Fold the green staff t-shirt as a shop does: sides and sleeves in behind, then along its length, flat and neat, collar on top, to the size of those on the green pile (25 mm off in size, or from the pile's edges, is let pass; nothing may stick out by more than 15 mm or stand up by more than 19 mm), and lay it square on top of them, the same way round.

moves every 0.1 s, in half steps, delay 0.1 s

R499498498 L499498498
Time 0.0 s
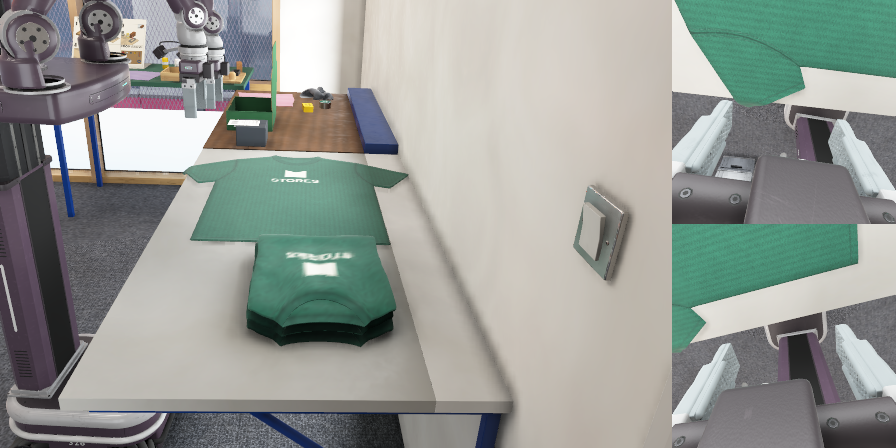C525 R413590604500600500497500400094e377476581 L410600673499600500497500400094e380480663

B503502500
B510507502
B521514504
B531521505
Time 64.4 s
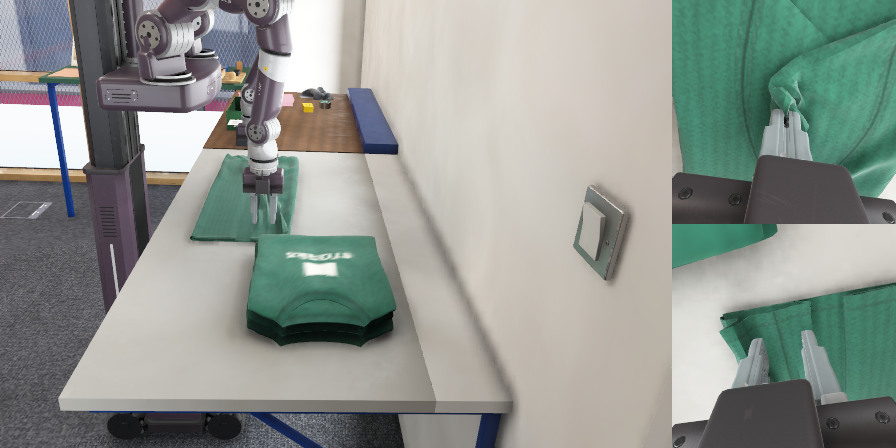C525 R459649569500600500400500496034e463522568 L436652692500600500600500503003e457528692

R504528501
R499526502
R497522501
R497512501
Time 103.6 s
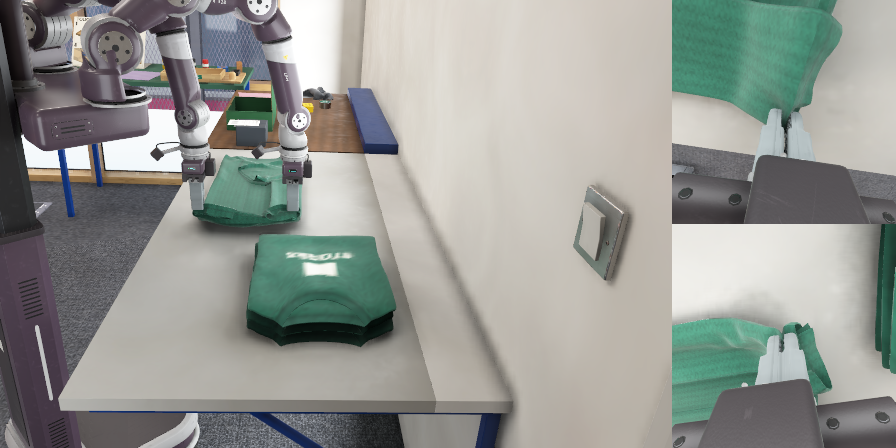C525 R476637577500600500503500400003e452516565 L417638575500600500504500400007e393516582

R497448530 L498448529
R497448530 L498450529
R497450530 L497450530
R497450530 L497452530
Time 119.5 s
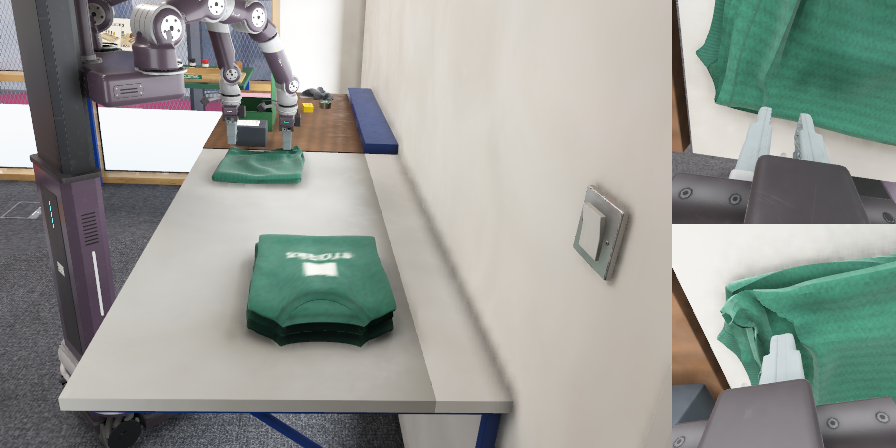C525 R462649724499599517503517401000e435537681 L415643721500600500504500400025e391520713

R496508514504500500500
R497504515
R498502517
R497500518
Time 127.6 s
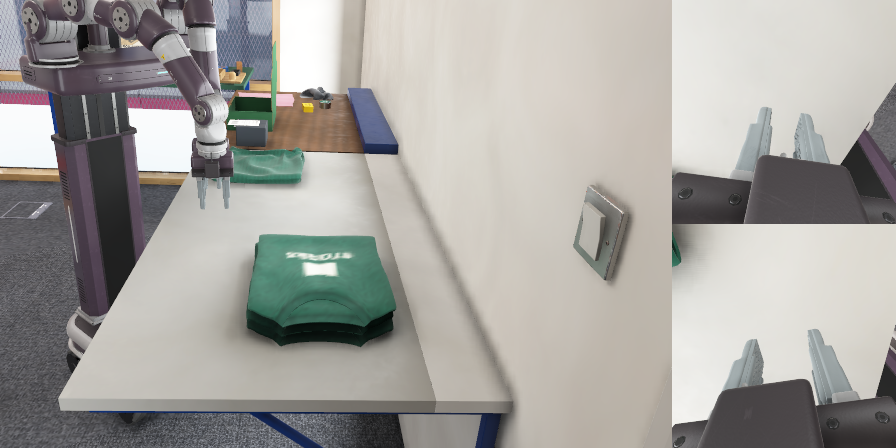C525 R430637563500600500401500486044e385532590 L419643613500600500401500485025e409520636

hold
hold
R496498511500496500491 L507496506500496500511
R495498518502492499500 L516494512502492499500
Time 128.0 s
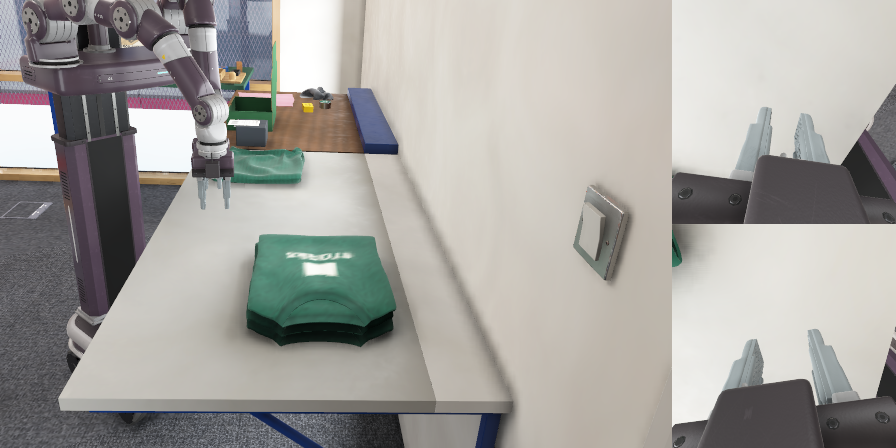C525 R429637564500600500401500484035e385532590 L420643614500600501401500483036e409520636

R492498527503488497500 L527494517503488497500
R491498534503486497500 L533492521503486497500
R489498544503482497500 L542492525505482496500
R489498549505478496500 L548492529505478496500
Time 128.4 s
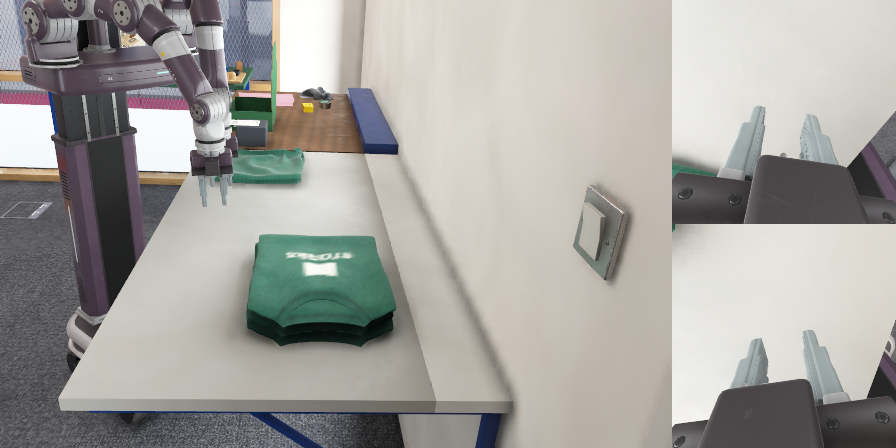C525 R428637570503600502403503474035e385528592 L427641617502600503404502474036e413519638

R486500554507476495500 L551492532506476493500
R485502557507476495500 L551492532506476493500
R486502558507474495500 L549492531506474493500
R486500558505474496500 L547492532507474495500
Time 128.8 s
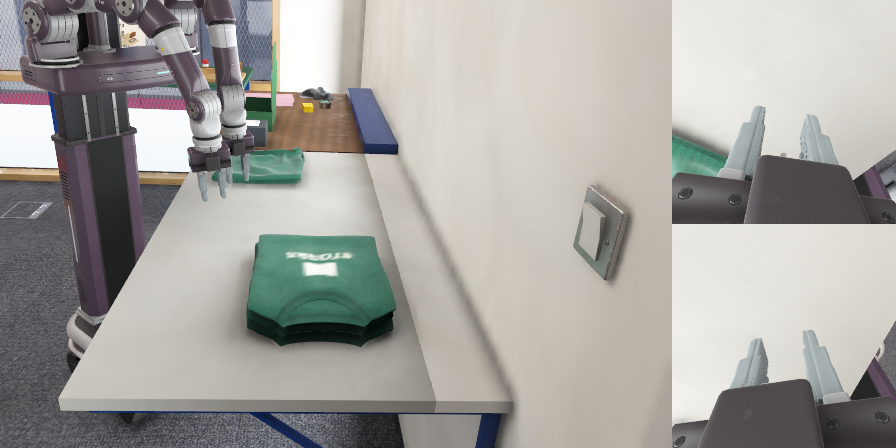C525 R425638582505600507410508458035e385524596 L437640624504600507410507457036e419519642

R488500558505474496500 L547494532507474495500
R489502559507476495500 L545496533507476495500
R489502559507476495500 L541496530506476493500
R487502560507474495500 L538496532506476493500
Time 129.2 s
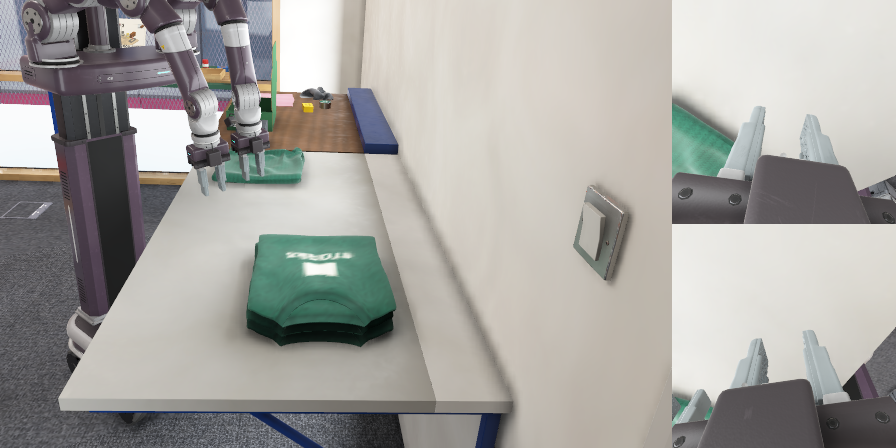C525 R423638594507599511419513442035e385521601 L447639630506599513420512442036e424519646

R488502562507474495500 L535498530506474493500
R488504562507476497500 L533498531507474495500
R490502561507476495500 L531498530507476495500
R490502561507474495500 L529498531506476493500
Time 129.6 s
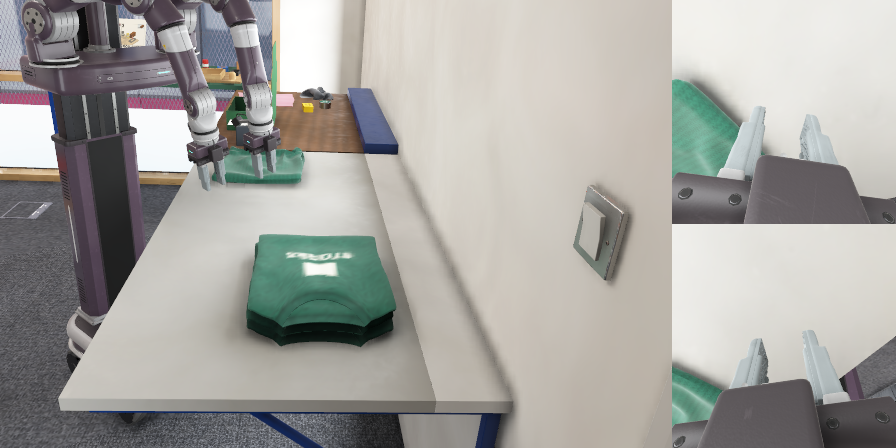C525 R421639607508598517432518429035e386520607 L454639637506598518432517428036e429521649

R490504563507474495500 L524498531506474493500
R490506563507476495500 L524500531506474493500
R490506563507476495500 L524502529507476495500
R489506564507474495500 L524504529507476495500
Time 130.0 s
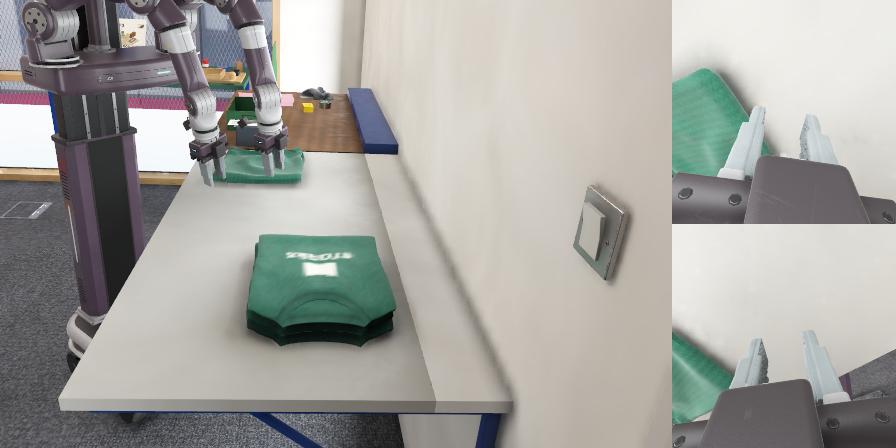C525 R419641622507597523449523417035e386521614 L461640644506597524449524417036e432523652

R489506566507474495500 L524506529507476495500
R491508565507476495500 L522508530506474493500
R491510565507476495500 L518510531506474493500
R491510565507474495500 L517510530504476494500
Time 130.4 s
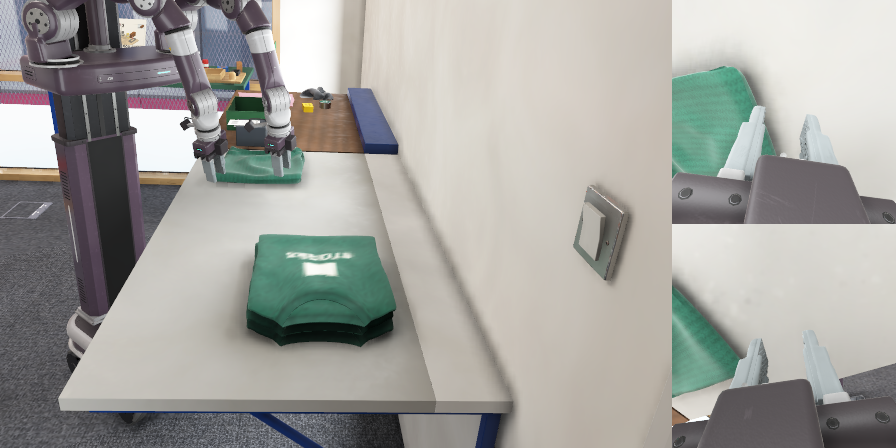C525 R418643633506596527463528411035e385524621 L465642649505596528465528411036e435526654

R489510566507474495500 L516512528505476496500
R489512566507476495500 L516512526507476495500
R492512562507478495500 L513512525507478495500
R493510558507480495500 L510510524504480494500
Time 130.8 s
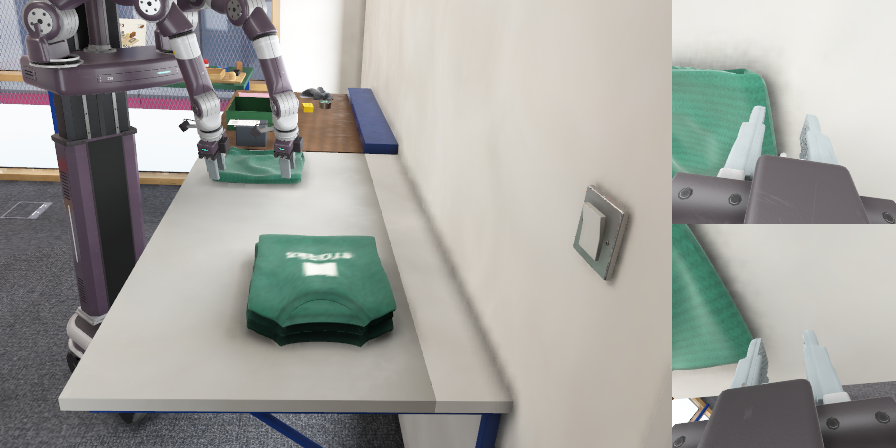C525 R416646647504595532481532407035e385527629 L469645655503594533481533407036e438531657

R494510551505482496500 L508510523505482496500
R493508544505484496500 L505510517505484496500
R494506537505486496500 L502510514503486497500
R495506533503486497500 L502506514503488497500
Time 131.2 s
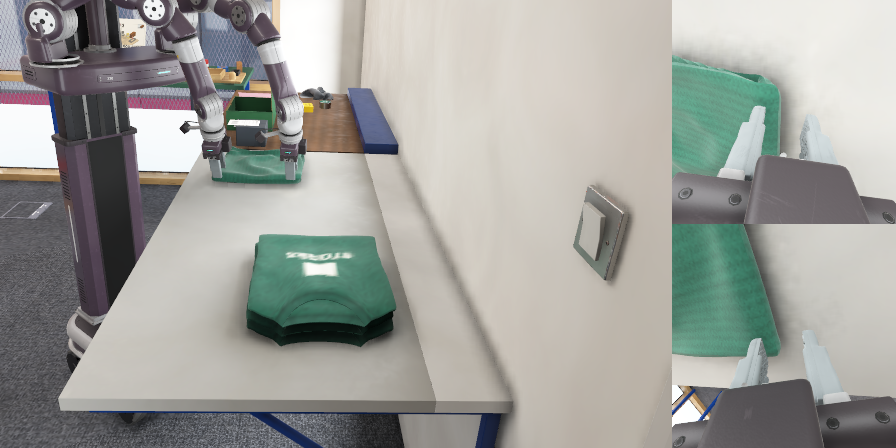C525 R415648657502594535493535407035e385530634 L470648659501593536494536407036e440534658

R495504528504490498500 L500504511503490497500
R496502521502492499500 L500504509501492497500
R498500510
R497500503
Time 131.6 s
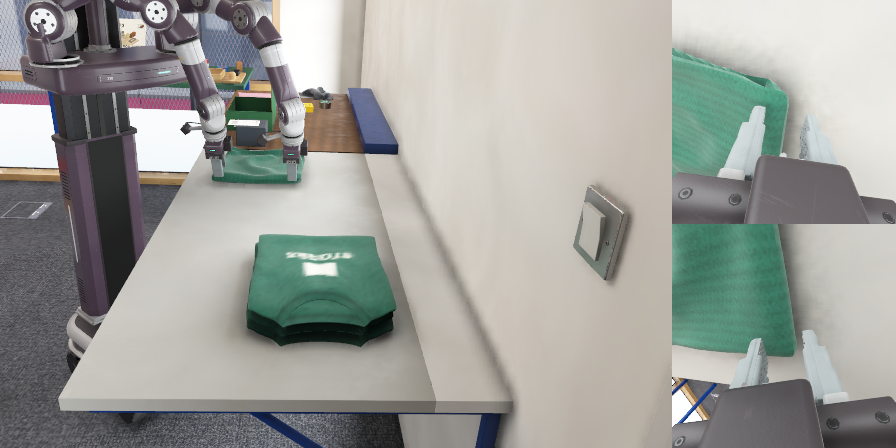C525 R415649661500593536499536407035e385532637 L471649661500593537500537407036e441535659

hold
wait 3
R497498499 L497498499
R497498497 L497498497
hold
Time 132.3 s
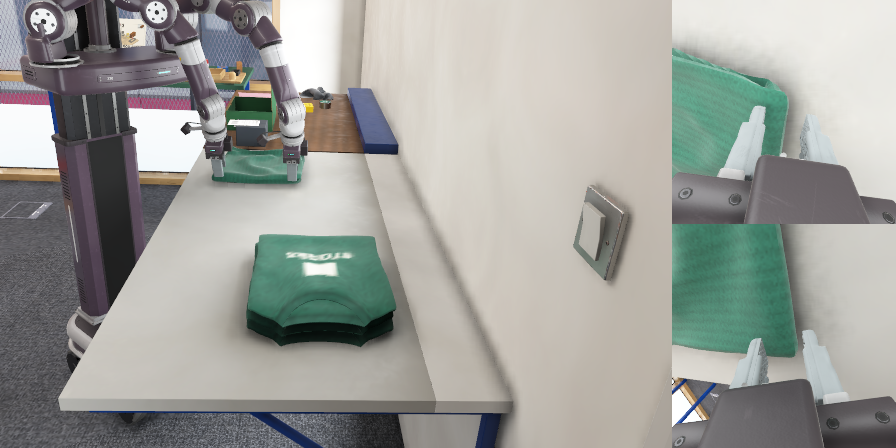C525 R415649661500593536499536407035e385532637 L471649661500593537499537407036e441536659

hold
hold
R496498502 L497498503500498500500
R495500504502498499500 L497498508
R496502506 L498500510500498500500
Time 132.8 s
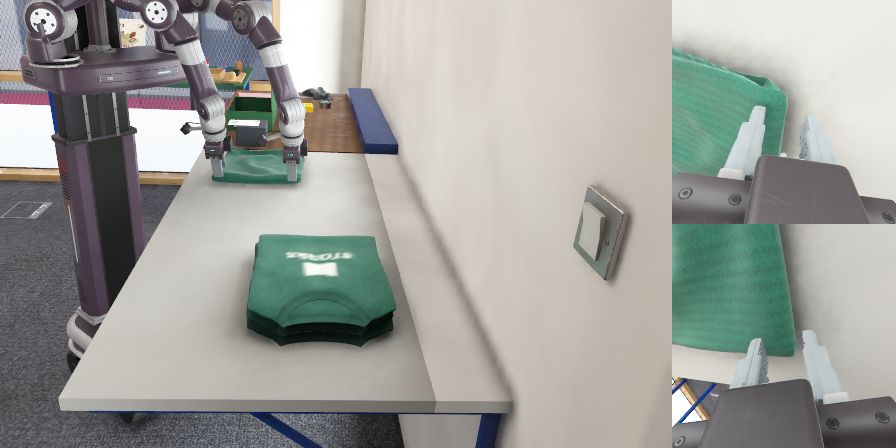C525 R415649661500593536499536407035e385532637 L471649661500593537500537407036e441535659

R496504506500496500500 L499502512500498500500
R496504506 L497506514
R494506507 L497506514500498500500
R497508508 L499508512
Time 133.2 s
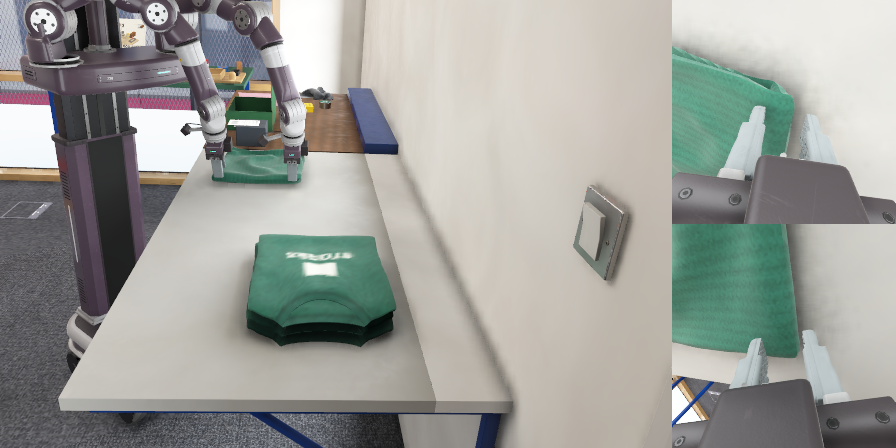C525 R414650663500593537501537407035e385533638 L471650664499593537501537407036e442536661

R497512508 L498510510
R499514507 L497512508
R496514506 L497514508
R498514505 L497514508
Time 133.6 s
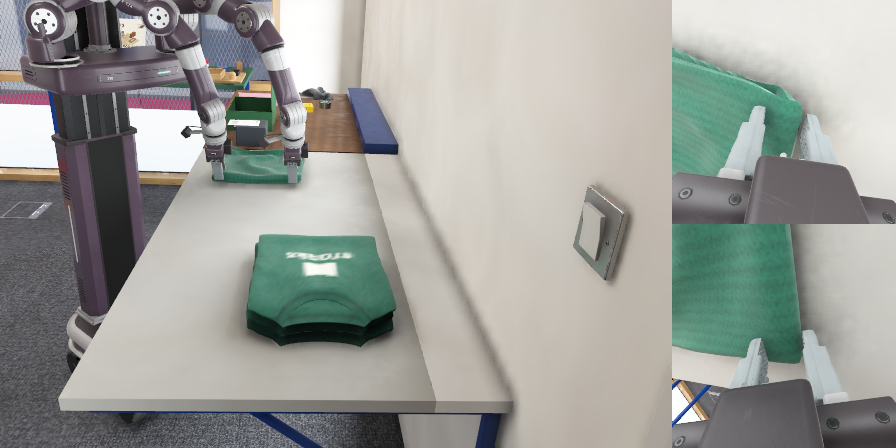C525 R414653664499593537501537407035e385536639 L471653666499593537502537407036e442539662

R498514505 L498512505
R497510503 L497508503
R499506503 L497506503
hold
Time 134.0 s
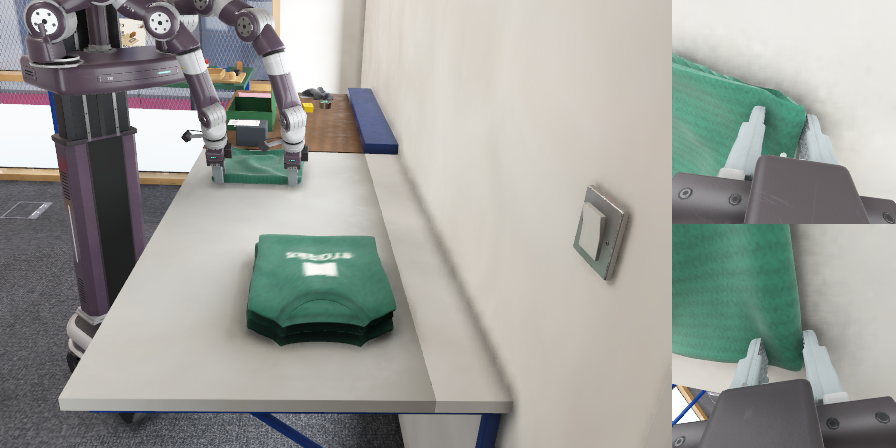C525 R414656665500593537501537407035e385539640 L471655667499593537501537407036e443541662

R498500501
L497498499
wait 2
R497500499
R497502499 L498500501
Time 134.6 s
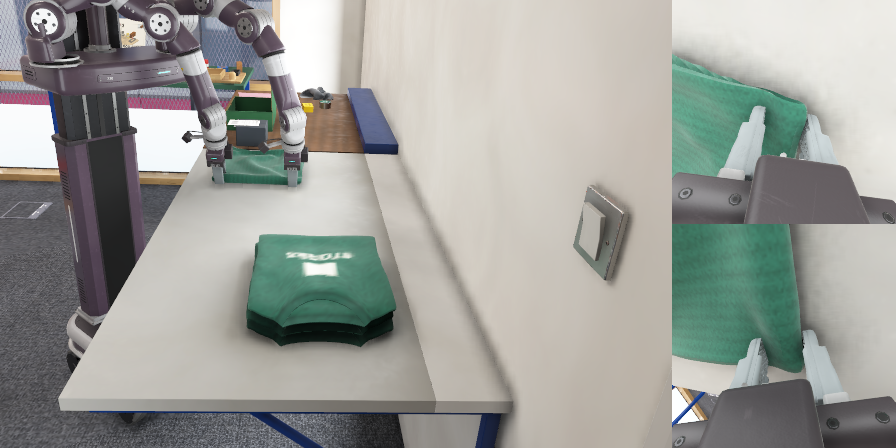C525 R414656665500593537501537407035e385539640 L471656667499593537502537407036e443541662

hold
hold
hold
R498500501500500500490 L498502501502500499490
R498500501500500500490 L498502501502500499490
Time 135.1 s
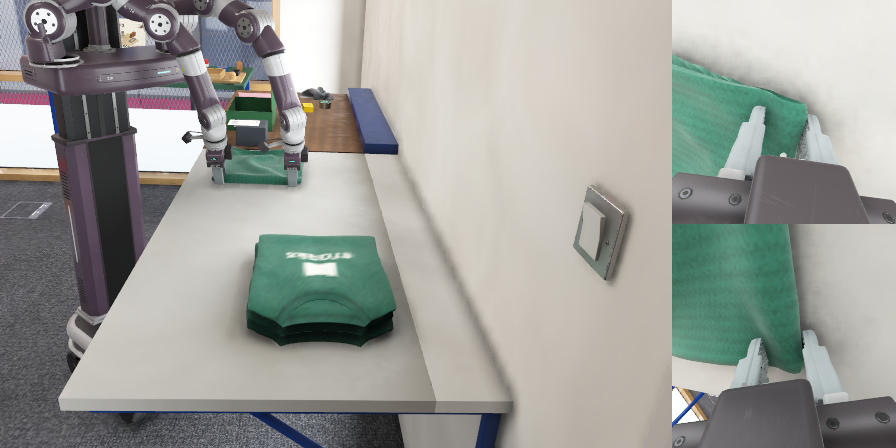C525 R414656665500593537501537407035e385539640 L471656667499593537501537407036e443541662

R498502501500500500490 L498500501500500500490
R498500501499500498490 L498498501500500500490
R496500502499500498490 L498500501500500500490
R496500502500500500492 L496502502499500498491
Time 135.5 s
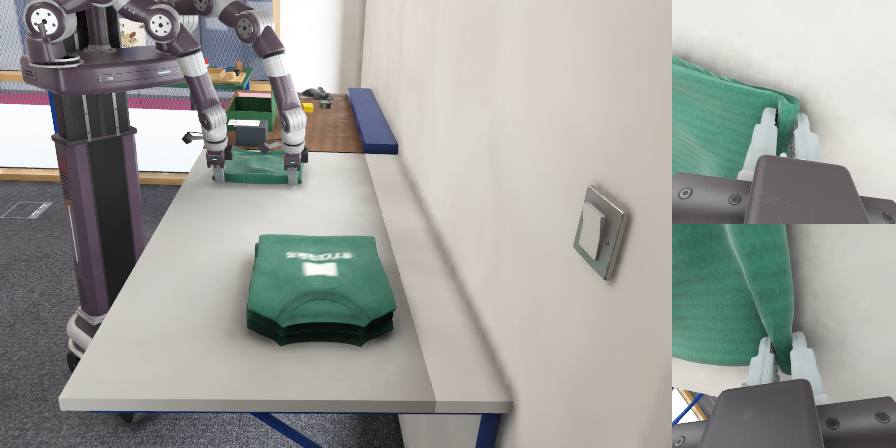C525 R414657665500593536501536407016e385539640 L471656667499593537502537407015e443542662

R496502502500500500492 L496502502499500498493
R497504499500500500494 L497502499500500500495
R497502499500500500495 L497502499500500500495
R497504499500500500495 L497504499
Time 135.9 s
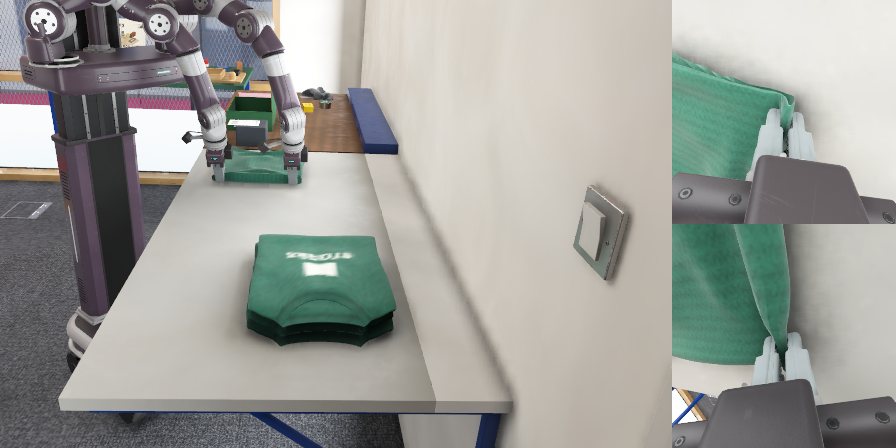C525 R414656666500593537501537407009e385539640 L471656667499593537502537407008e443541662

R496504500500500500495
R495502498 L497502499
hold
hold
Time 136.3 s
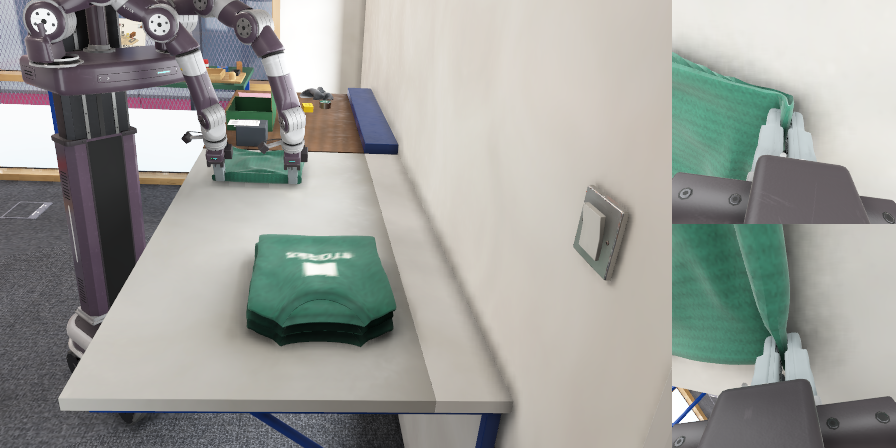C525 R414656666501593537501537407008e385539640 L471656667499593537502537407008e443541662

L497502499
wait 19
R497498497 L499496498
R497484497e503484501 L499482498e500484500
R496466500e503468501 L497464499e500466500
